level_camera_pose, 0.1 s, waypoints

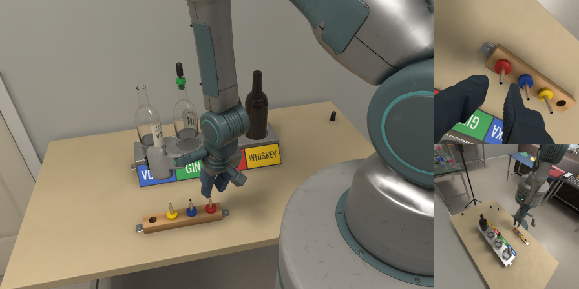R -52 610 623, -20 95 23, -85 -5 -52, 24. Base. Camera 717, -3 60 80, 100 5 0
R487653406480595523415495448024 B500500500

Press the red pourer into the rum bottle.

R487652406481595524414495450024
